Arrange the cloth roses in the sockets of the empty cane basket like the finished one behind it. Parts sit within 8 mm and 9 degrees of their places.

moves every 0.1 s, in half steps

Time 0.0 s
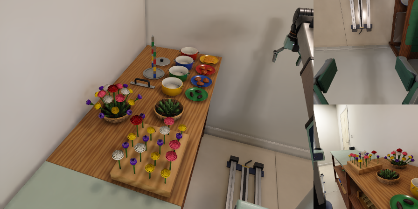C540 R661640501500600500406500533096e654588478

R500500500500500500487
R488502497
R469506491
R435514484500496500500
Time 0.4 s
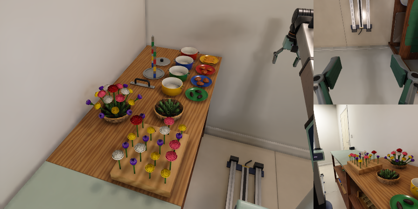C540 R658640501500600500406500533083e653588477

R403522475500492500500
R377528469500488500500
R362530463500486500500
R357532461500484500500
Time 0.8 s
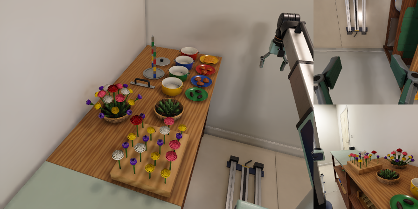C540 R640644496500600500404500527083e638592473

R353532459500482500500
R353532459500482500500
R352532461500482500500
R352532461499482502500
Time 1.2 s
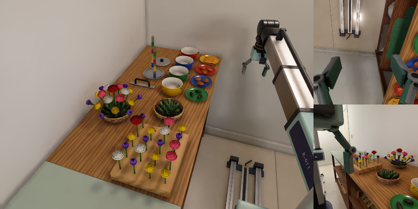C540 R617649490501600500402501518083e618596466

R352532461499482502500
R352532461499482502500
R350532460500482500500
R350534460500482500500
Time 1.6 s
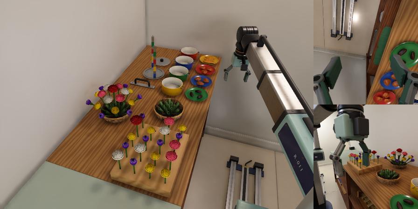C540 R597654485500600500400500509083e598601460

R352534461500482500500
R352534461499482502500
R352532461499482502500
R352532461499482502500
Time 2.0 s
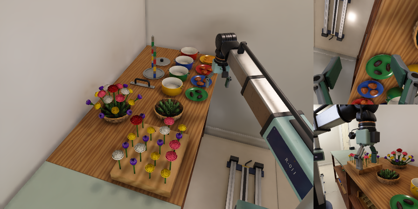C540 R572659478501600500400501499083e578605454

R352532461502480501500
R352532461502480501500
R353532459500482500500
R353532459499484502500
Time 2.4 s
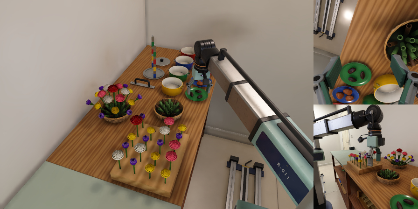C540 R549664472501600500401501488083e558610449

R355532460499484502500
R368530464499486502500
R390524470
R423516480
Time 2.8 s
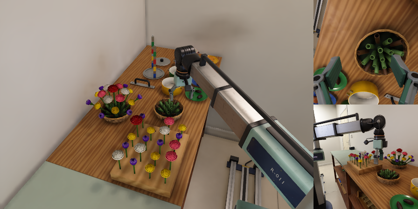C540 R529669466500600500402500482083e540614444

R456508490
R480504495
hold
hold
hold
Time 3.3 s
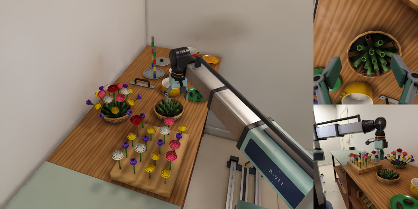C540 R525670465500600500402500481083e536615443

R489514517500510500500
R479530534500520500500
R464550556500532500500
R459562565500540500500
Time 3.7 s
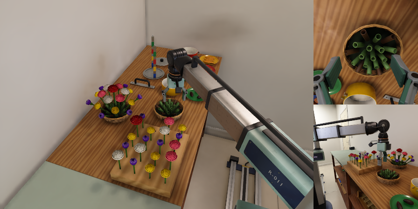C540 R522674471500600500400500492083e533618447

R463568558500540500500
R473568542500532500500
R484552523500520500500
hold
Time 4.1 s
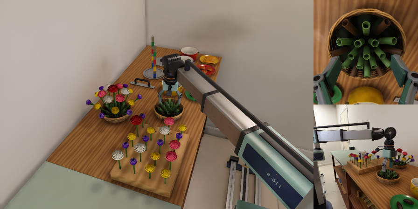C540 R518684477500600499400500508083e528626455

hold
R500504500502502501500
hold
R500500500
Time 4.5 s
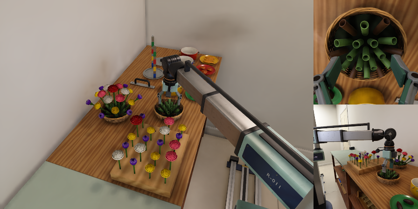C540 R518685477500600500400500510083e528628455

R500502500
R500512500
R500522500
R500528500
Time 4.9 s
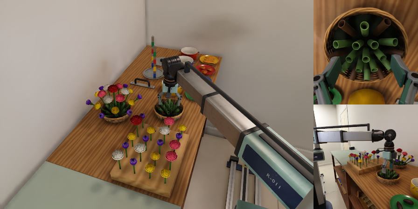C540 R518687477500600500400500510083e528629455

R500528500
R500520500
hold
hold
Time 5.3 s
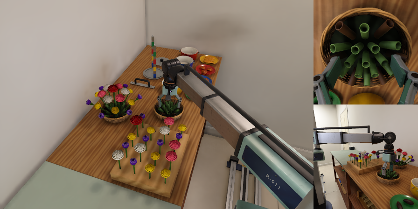C540 R518690477500600500400500510083e528632455

hold
hold
R500500500500500500485
hold
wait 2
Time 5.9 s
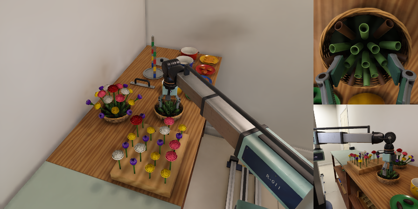C540 R517690477500600500400500510074e528632455

hold
hold
R503500495500494500492
R508500484500482500500
R511500472500468500500
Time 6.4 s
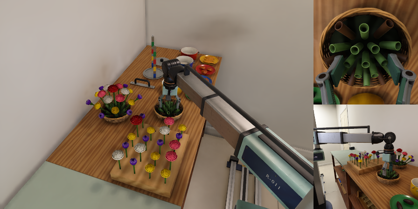C540 R518690477500600500400500507073e529632454

R516500463498460499500
R518500460498458499500
R516498463498462499500
R512498470500472500500
